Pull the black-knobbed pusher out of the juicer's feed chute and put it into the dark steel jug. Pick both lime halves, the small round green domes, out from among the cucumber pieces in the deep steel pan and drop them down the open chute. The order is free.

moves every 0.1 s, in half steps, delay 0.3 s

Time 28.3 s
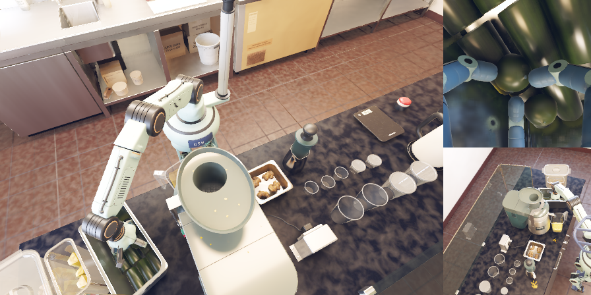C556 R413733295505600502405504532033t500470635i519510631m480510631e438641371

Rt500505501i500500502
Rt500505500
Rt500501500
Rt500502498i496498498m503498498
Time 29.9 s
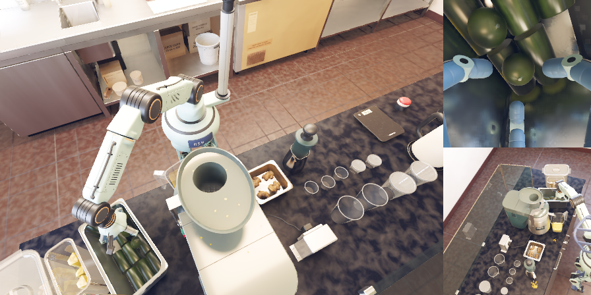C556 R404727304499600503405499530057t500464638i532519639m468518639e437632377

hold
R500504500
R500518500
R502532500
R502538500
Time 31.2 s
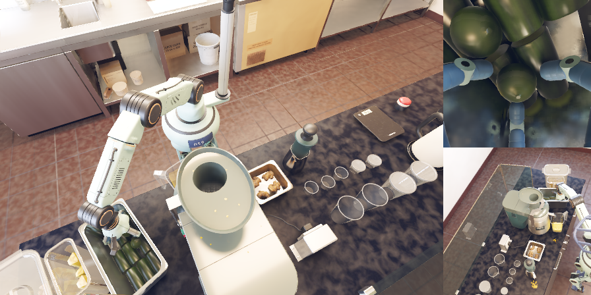C556 R403735305499600503405498530049t500466636i527516635m473516635e435635375

R500508500t500497503i493497495m507496495
Rt500501502i491496494m509495494
Rt500501502i492496495
hold
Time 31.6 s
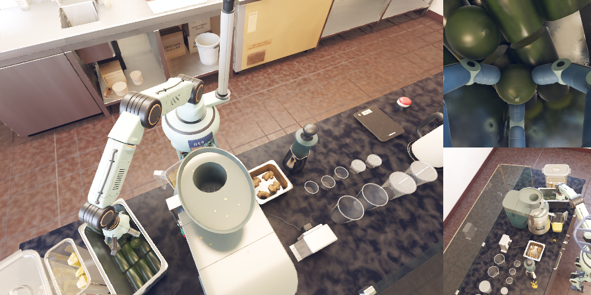C556 R403736305499600503405498530037t500472633i522512634m477513633e435635375

hold
R500502500t500499502i494497497m506496497
R500492500t500498502i496498498m505497498
R500472500t500498502i497499499m503498499
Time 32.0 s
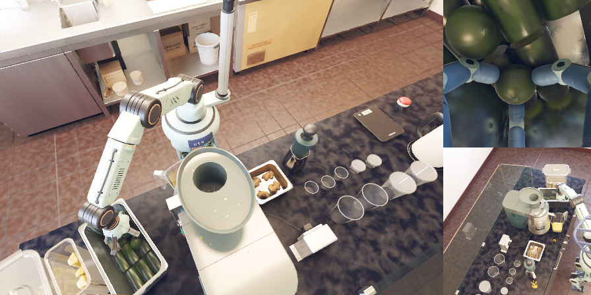C556 R403736305499600503405498530037t500471634i522512632m477512632e435635375

R502450500500500502500t500499501i499500500m501500500
R504434498501500508500t500502498i495498500m505498500
R506426495501500514500t500504496
R509416493502500520500t500509497i497499501m503499501
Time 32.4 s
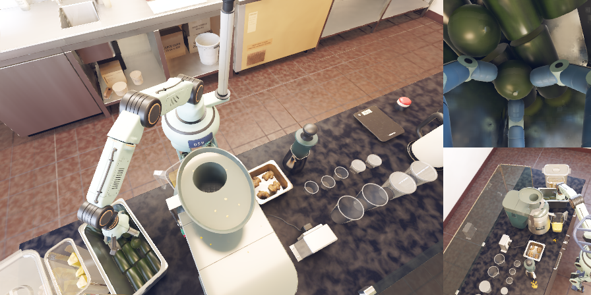C556 R403734305499600503405498530034t500469636i520511631m480510631e436634376

R511412491504500524500t500508498i498499501m502499501
R509424491504500522500
R505458493t500505499
R500486498500500504500t500504500m501500500
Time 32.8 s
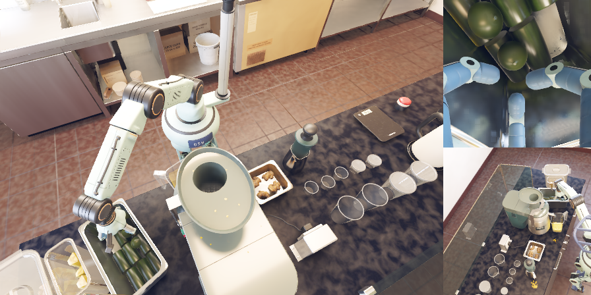C556 R404718304490599504405489530026t500473633i516509632m484509632e440627379

Rt500499500
Rt500501499i497498498m504498498
R500504500500500498500t500494500i506503500m494504500
R494526499497500492500t500486502i517509505m483510505
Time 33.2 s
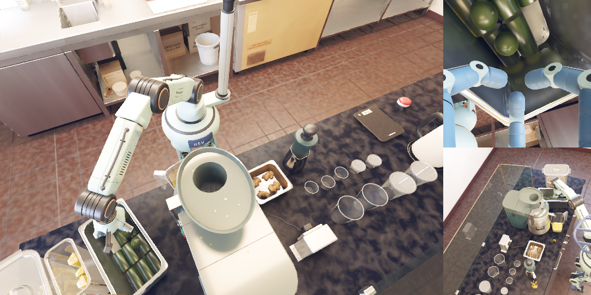C556 R405707303480598505407479530020t500481632i515509632m485508633e444624380

R486550497497502486500t500484506i517510506m482510506
R482564496496502482500t500488505i512507505
R482566496494502480500m495503502
R486560497494500480500
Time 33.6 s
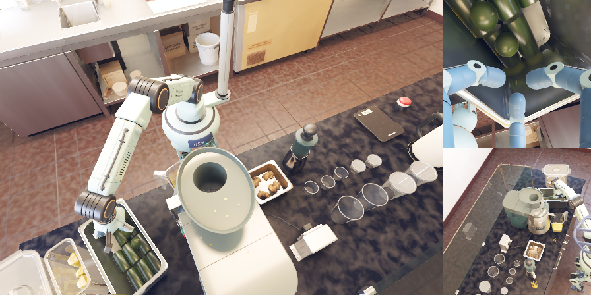C556 R404710303482598504406482530030t500475633i519511633m481511633e443625380

R488550497495500484500
R492530499
R496510500498500496500
hold
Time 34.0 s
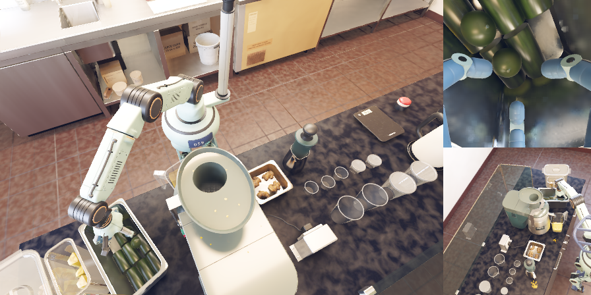C556 R401723302496600502405496531056t500464638i531518638m469518638e436632377

R500500500500500500500
hold
hold
R519500488t500499501i501501501m499501501
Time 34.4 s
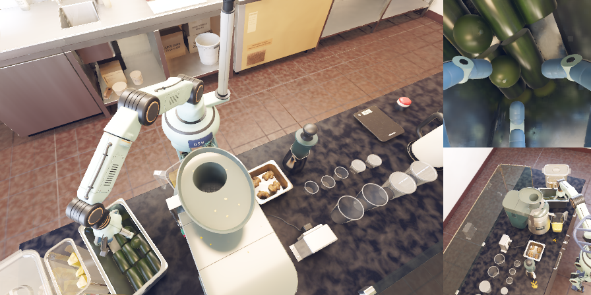C556 R400727302500600500405500532057t500463638i531518638m468518638e434633376

R538500476
R547502470
R547502470
R544506472
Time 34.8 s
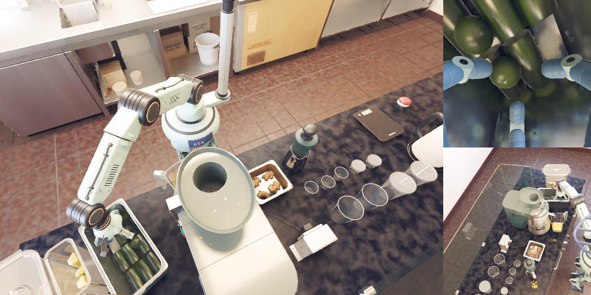C556 R402727301500600500405500532057t500463638i531518638m468518638e435634376

R536510477
R521518486
R508526495
R500530500
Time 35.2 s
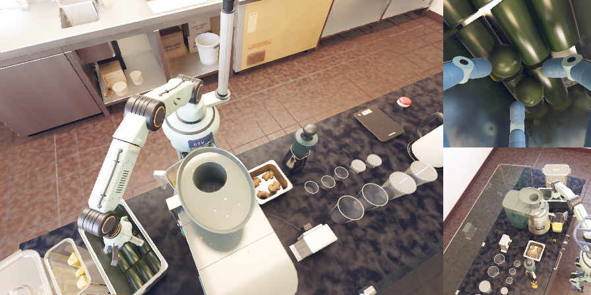C556 R411728295500600500405500532059t500462639i532519639m468519639e439637373

R500526500
R500516500
R500506498
R503502492498500500500
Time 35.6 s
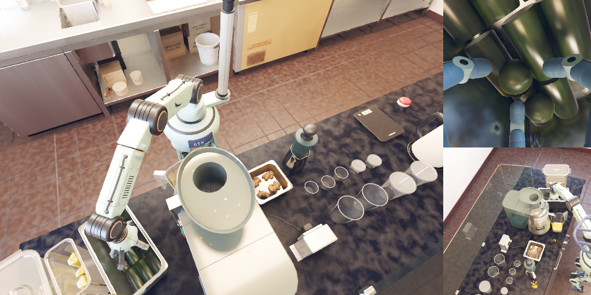C556 R414733293500600500405500532059t500462639i532519639m468519639e440640371

R506500483498500502500
R510500479496500504500
R510502481496500504500t500500501
R505502488496500504500
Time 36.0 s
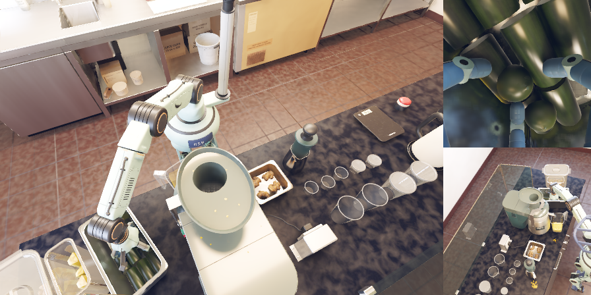C556 R415735292500600499405500532059t500463639i532519639m468519639e440641370

R499502494496500504500t500499501
R494504501496500504500t500498501
R492506503495500507500t500497501
R490508503
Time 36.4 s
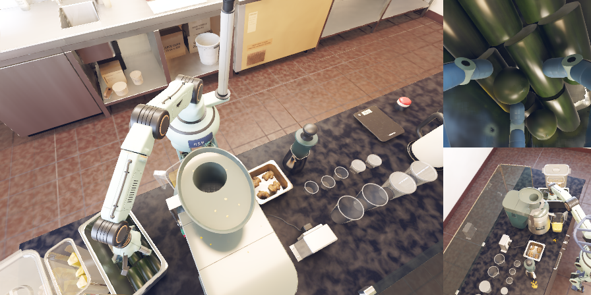C556 R416735288497600497405498532058t500464639i532519639m467519639e442643369

R492510503
R496510500
Rt500498502
hold
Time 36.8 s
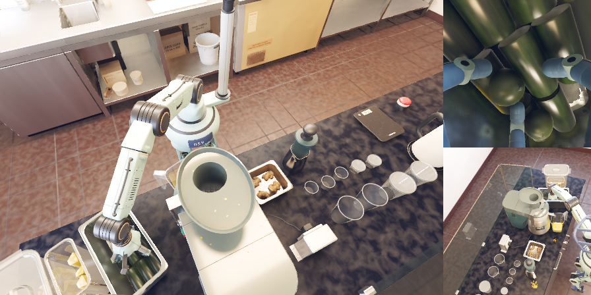C556 R415735288494600494405496532059t500463638i532519639m467519639e442641370

Rt500497502
hold
R498506504t500496502
R495504509
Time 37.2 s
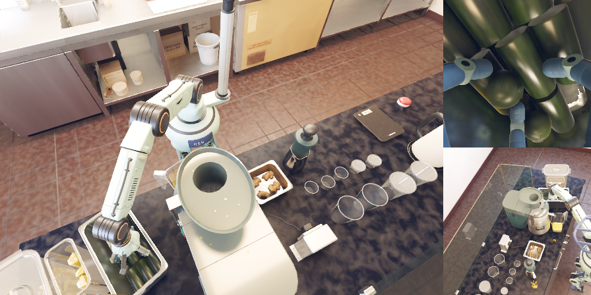C556 R414735288494600493405496532058t500464638i532519639m467519639e442641370

R493504509
R495508507
Rt500503498i499499500m501499500
R498510502t500505498i496497499m505497499
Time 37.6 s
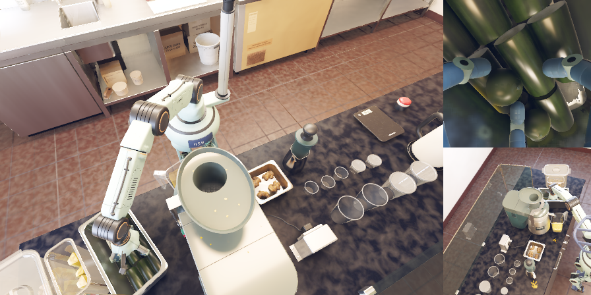C556 R414735289494600494405496532060t500461639i532519639m467519639e442640370

R500510500i495497499
R500508500t500503500
R500506500i498499499
Rt500501500m501499499
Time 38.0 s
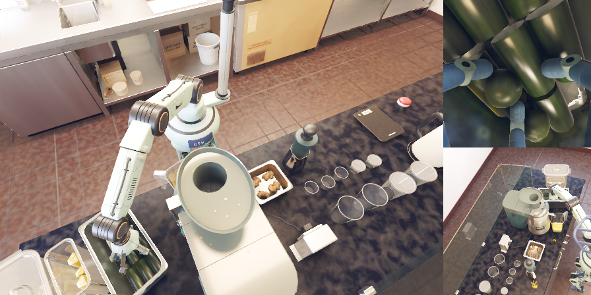C556 R413736289494600494405496532054t500465638i530517638m470518639e441641370

R500504500m501499499
Rt500500499i499500499m502499499
Rt500501498i499499498m501499498
Rm502499498
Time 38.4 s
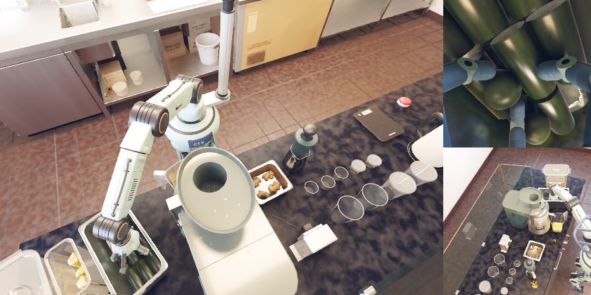C556 R413737289493600494405496532048t500467637i527516637m472516638e441641370

hold
Rt500501499i499500498m501499498
hold
R500496500i499499499
R500492502t500503498i498499497m502498497
R500486502t500503497
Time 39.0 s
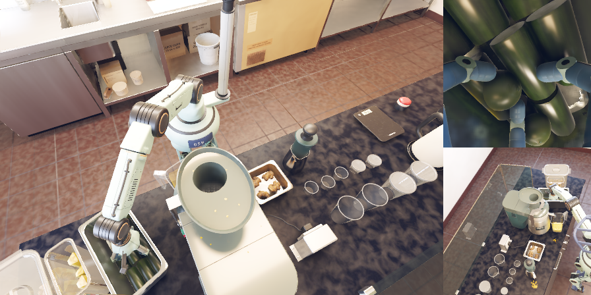C556 R413737289493600494405496532046t500468635i526515635m473516635e441641370

R500482500t500503497i498499497
R500474498
R500466500t500503498m503497498
R500470502
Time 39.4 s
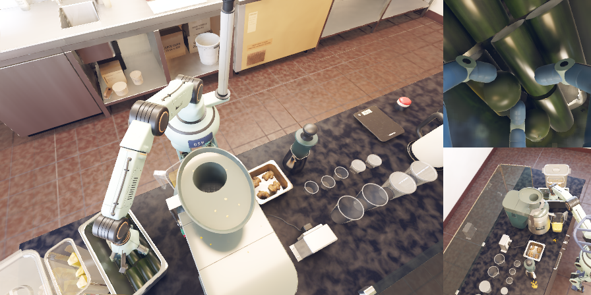C556 R413735289493600494405496532044t500469634i524514632m474516634e442640370

R500486500
hold
hold
hold
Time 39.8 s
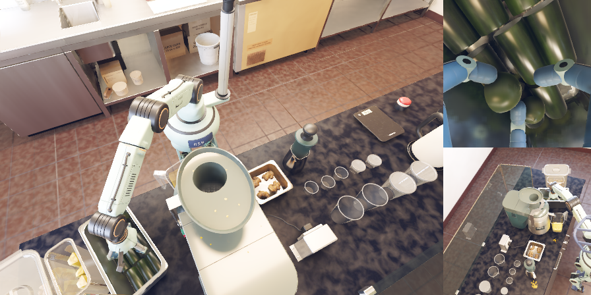C556 R413729289493600494405496532043t500469632i523514631m474517633e442638372

R498476500502500498500
R496450496504500496500
R493434495504500496500
R493430495506500495500
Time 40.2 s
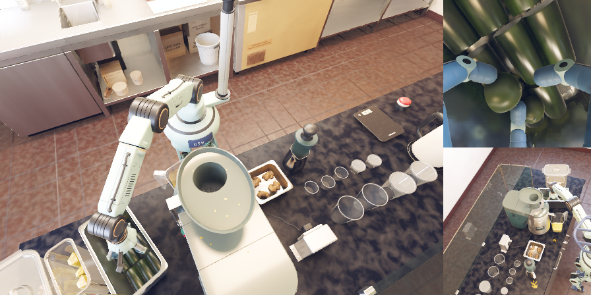C556 R413729289494600494405496532043t500469632i523514631m474517633e442638372

R493428495506500495500
R493432495506500495500
R494442497504500496500
R496456498502500496500t500499501i502501502m499500501
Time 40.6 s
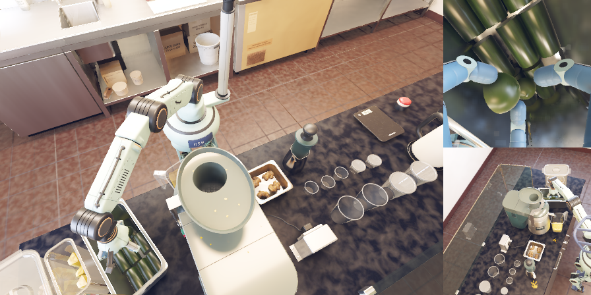C556 R412714288497600497405498532042t500470632i523514631m474516633e440638372

R498478500502500498500t500499501
R500494500
hold
hold
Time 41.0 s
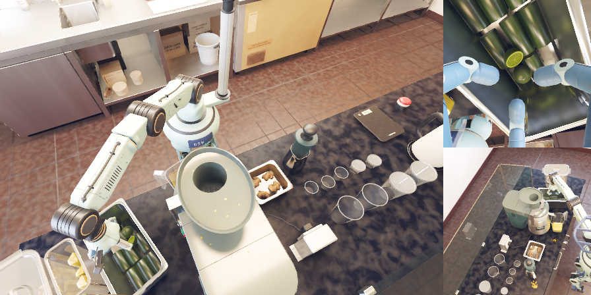C556 R411703287500600499405500531040t500471632i524514632m476514632e438641371

R503522506t500498500i502501500m499501500
R505544514t500495505i509505508m492505508
R506554518502500498500t500492508
R506556518m494504506
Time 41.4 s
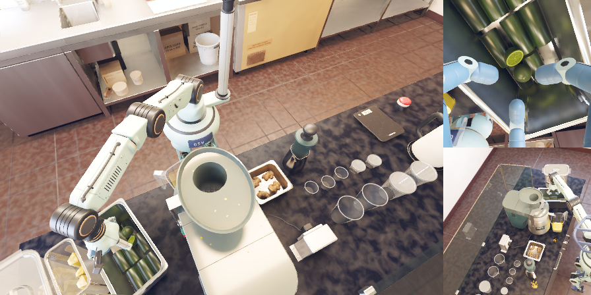C556 R411703287500600500405500531042t500471632i525514633m475514633e438643370

R505558516t500495504
R508556517500500498500t500497502
R505548516t500499500
R503540512502500498500t500501499
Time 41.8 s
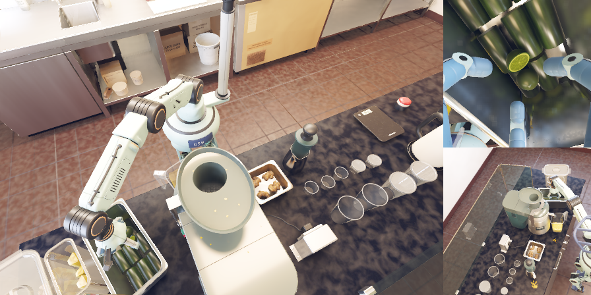C556 R412715291501600501405500532060t500463640i533519640m467519641e439638372

R503524508
R502508502500500500500t500499500
R500500500t500499500
hold
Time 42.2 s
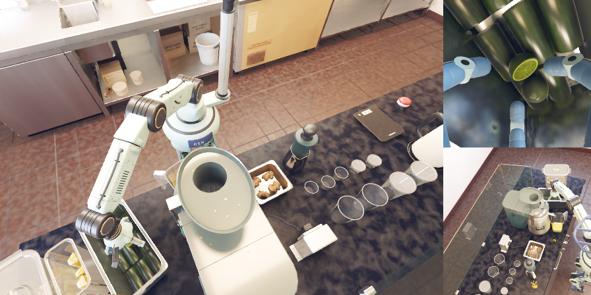C556 R413725294502600502405502532061t500462640i534519641m467519641e439638372

hold
hold
R500510500
R500522500
R500528500
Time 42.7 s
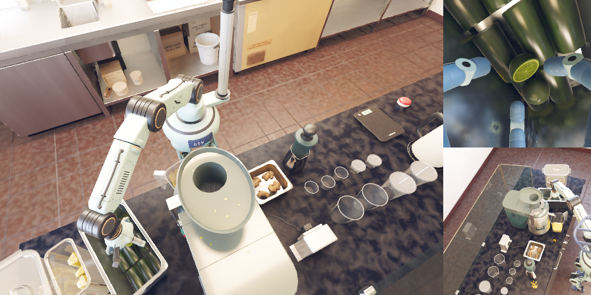C556 R413725294502600502405501532061t500461640i534519641m467519641e440637372

R500528500
R500526500
R500524500
R500516500
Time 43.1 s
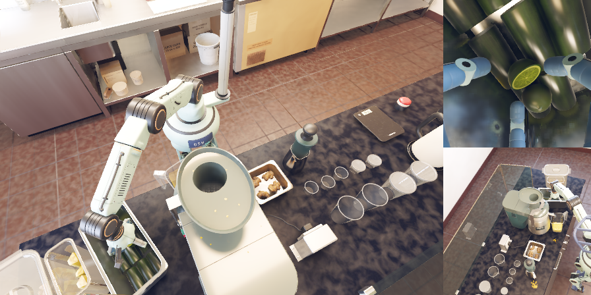C556 R413730294502600502405501532061t500461640i534519641m467519641e439639372

R500510500t500502498i497498496m502498496
R500506496t500503499i498499500m502499500
R499506492t500505499i494497499m506496499
R501506490498500502500t500502498i500500499m499500500
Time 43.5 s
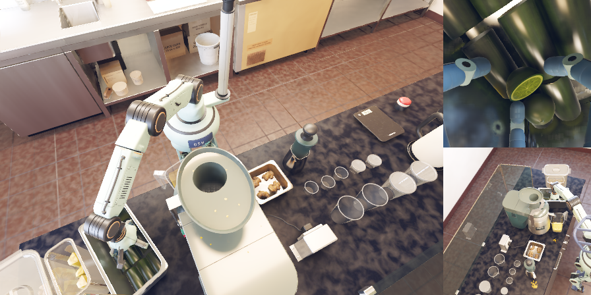C556 R413734294502600502405501532061t500461640i534519640m467519641e439641371

R503504492496500504500t500501500i496498498m504498498
Rt500503500i494496497m507496497
Rt500506498i490494495m511494494
R500502498m508495495
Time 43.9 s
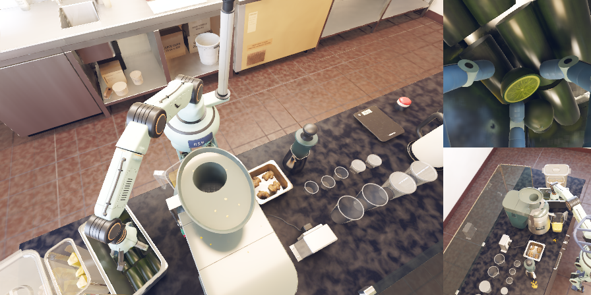C556 R413735293501600501405501532052t500466638i529517638m470517639e439642370

Rt500496499i506503500m493504500
Rt500493500i509505502m490506502
Ri509506502m490507502
Rt500498500i502502499m498502499
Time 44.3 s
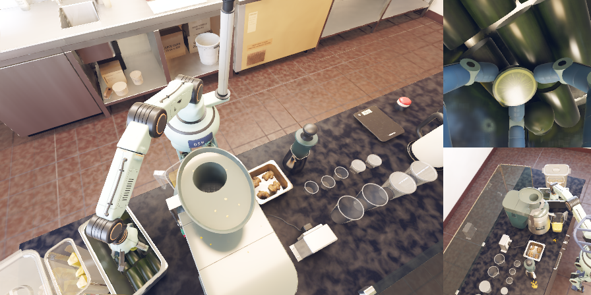C556 R413735292500600500405500532040t500470636i524513635m477513634e440642370

R500502500t500508496i495498496m505498496
R500504500m506496496
R500504500t500505497i495497498m506497498
R500504500t500500499i496497499m504497499
